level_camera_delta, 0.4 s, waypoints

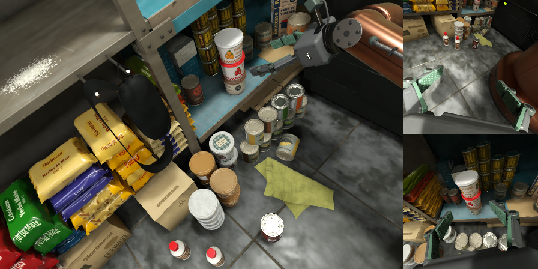R 75 483 551, -68 54 50, 59 0 80, 104. L -17 521 -332, 5 64 77, 100 2 -8, 138. Camera 839, -18 82 55, 98 21 0

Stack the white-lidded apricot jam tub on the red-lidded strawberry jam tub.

done
